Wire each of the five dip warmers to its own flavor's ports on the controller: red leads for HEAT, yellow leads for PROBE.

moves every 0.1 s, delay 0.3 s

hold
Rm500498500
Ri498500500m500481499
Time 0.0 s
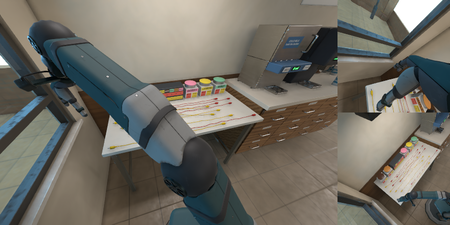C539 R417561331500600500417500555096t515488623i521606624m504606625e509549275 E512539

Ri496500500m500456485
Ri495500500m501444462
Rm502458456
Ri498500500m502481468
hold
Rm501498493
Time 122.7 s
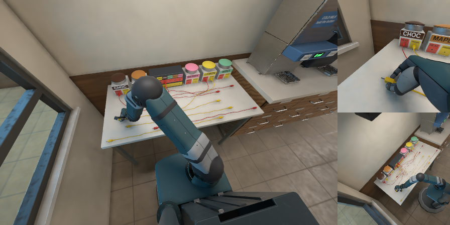C555 R411680362444582486478502598002t516534623i516560624m506544573e484562313 E488555

Ri500494498m500500497
R500501500m500500497
Ri501492498m500500497
Rt501509498i501491498m500500497
R500499500t501511497i502489497m500500497
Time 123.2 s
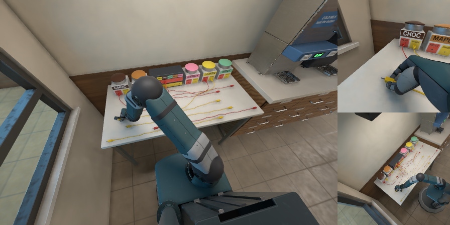C555 R411680362444582486478502598002t516535623i516559624m507544567e484562314 E488555

R501488500499501500500t501514496i502487495m500501498
R503475502499502500500t501512496i502488495m500501498
R512465507497505501500t501507498i501493497
R522465514494510502500
R533473521492514502500
R541483525491516502500t501510497i501490497
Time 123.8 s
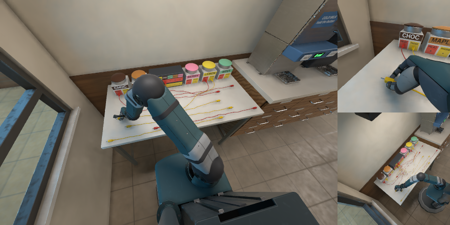C555 R412674362444582486479503598001t516535623i517559624m507545563e487559312 E488555

R544489528491518503500t501508497i501491497
R545494529491519503500t501511496i501488496
R547497530491519503500t502513495i502486495
R547498530492519503500t502516495i503484494
R547498530492519503500t502518493i503482492
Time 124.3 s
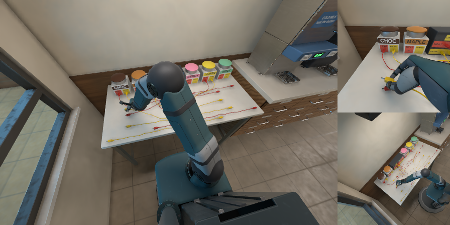C555 R429662373437577490504516599002t516535623i516560624m507545562e500549310 E488555

R547499529492519503500t502520492i503479491
R547500529493519504500
R548501530493520504500t502521491i504479491
R548501530493520504500
R547501529493520504500
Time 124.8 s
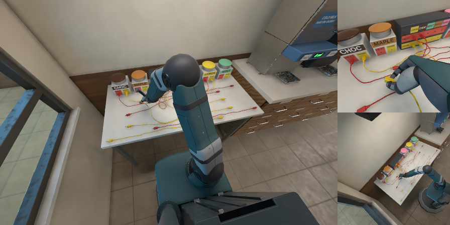C555 R450660387431573500533531589001t516536623i516559624m507545562e510546314 E488555

R547502529494520504500
R547503529494519504500
R547505528494519504500
R547506528494520505500
R547509528494520505500
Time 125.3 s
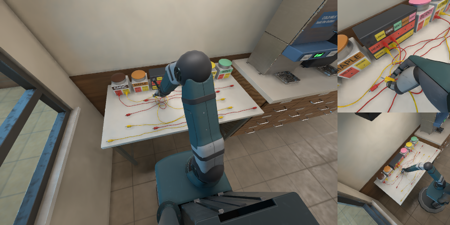C555 R476661405428567519561547564001t516537623i517559624m507545562e518547320 E488555

R545512529495519505500
R540517531495517504500
R532519533496515504500
R518518533497510503500
R506515528498506502500
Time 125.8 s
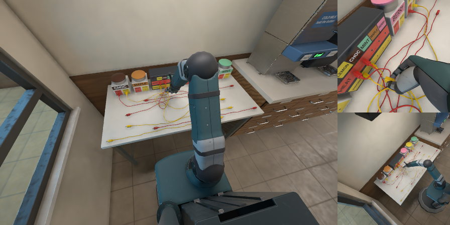C555 R500665420433564537574559533001t516537623i517559624m507545562e525552328 E488555

R501510518
R501504508
R501500503t502517494i503481492
Rt501510497i501488496
Rt500506498i500491497
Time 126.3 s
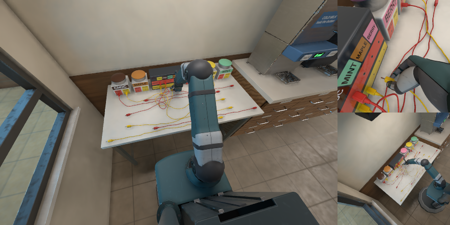C555 R508673435436563544575564517001t516537623i517559624m507545562e528564339 E488555

Rt501507498
hold
hold
R499501504497502501500
R497502508494503501500
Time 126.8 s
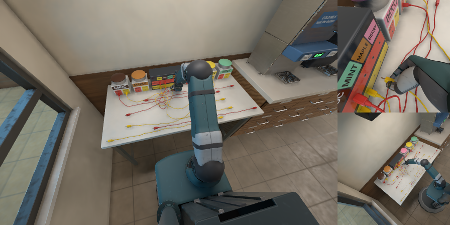C555 R508673436436563544575564517002t516535623i516559624m507545562e528565339 E488555

R496501511495502501500
R497501510497501500500
R498500509t501509497
R498500507
R499500505
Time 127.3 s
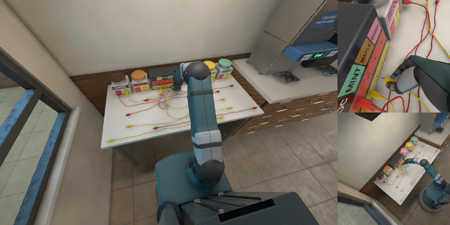C555 R507674438437565543575565512002t516535624i516559624m507545562e527568341 E488555

R499499504
hold
hold
hold
hold
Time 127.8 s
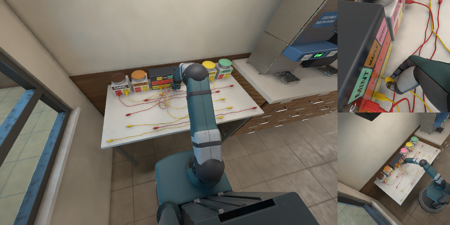C555 R506674442437565542575566510002t516535623i516559624m507545562e527571343 E488555

R500500503
R499500506
R498500507499501500500t502510497i502490497
R497499507498502501500t503512497i502487496
R498499506498503501500t503515495i503485494
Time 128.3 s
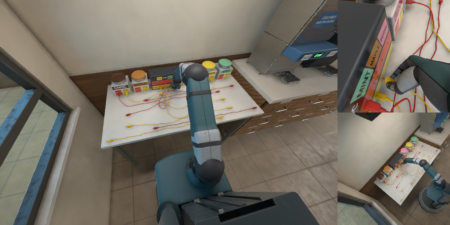C555 R506674443437565542575566511002t515535623i516559624m507545562e527571343 E488555

R498499506497503501500t504517494i503482493
R497499507497503501500t504519493i503480492
R497499507t505521491i504478490
R497499507
R497500507500500500500t507520492
